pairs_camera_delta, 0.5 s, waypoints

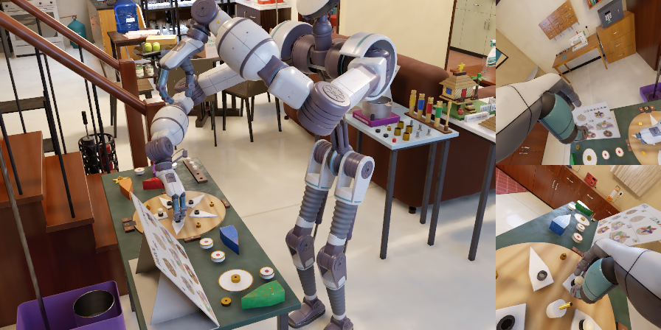R -266 181 1873, 2 90 43, 39 39 -83, 23, tips 21 36 153, 30 80 154, 5 80 154. L -212 -215 1496, 4 90 44, 77 -30 56, 50, tips 22 -23 153, 30 -93 155, 6 -93 154. Camera 1819, -3 -90 -43

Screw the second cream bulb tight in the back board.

R: position x=-4 y=+0 z=-1 rotation rx=-0.9 ry=-46.1 rz=-22.5 grip=-1 thumb thumb_x=+0 thumb_y=+0 thumb_z=+0 index index_x=+0 index_y=+0 index_z=+0 middle middle_x=+0 middle_y=+1 middle_z=+0 | L: position x=+0 y=+0 z=+0 grip=+1 thumb thumb_x=+0 thumb_y=+1 thumb_z=+1 index index_x=+0 index_y=-1 index_z=+0 middle middle_x=+0 middle_y=+0 middle_z=+1
